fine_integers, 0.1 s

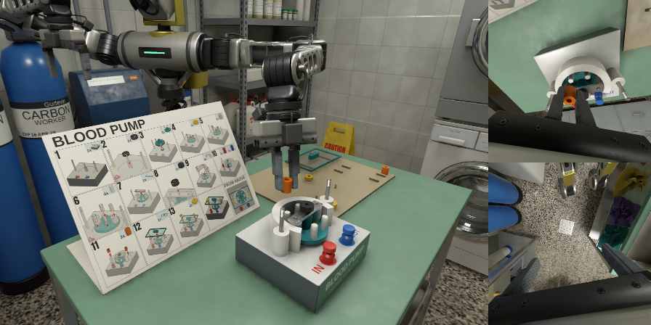R 295 -171 314, 0 0 -100, 0 100 0, 110. L 502 508 171, 23 14 -96, -54 84 -1, 19. Base. Camera 1026 580 440, -88 -26 -40, -29 96 1
29522,-17145,31390,18,31380,-9,11000,50194,50778,17117,-8164,27569,1049,1891,0,0,0

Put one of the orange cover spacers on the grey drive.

29528,-17159,31403,15,31387,-2,11000,54927,51275,18914,-8188,27475,1106,0,-2,-3,1
